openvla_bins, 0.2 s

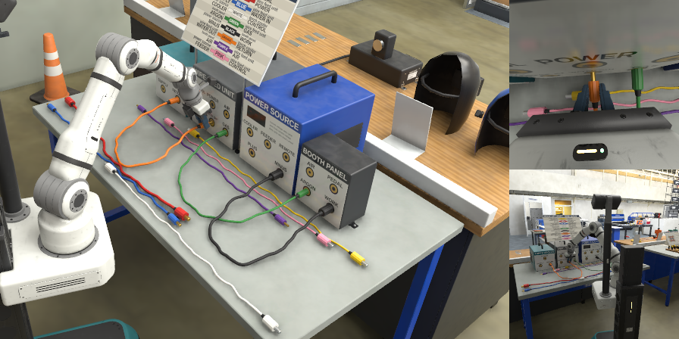R -181 -164 2072, 23 61 76, 65 48 -59, 18. Base. Camera 1162, 7 -81 -59

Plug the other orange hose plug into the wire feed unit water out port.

130 127 130 128 127 128 0 128 128 128
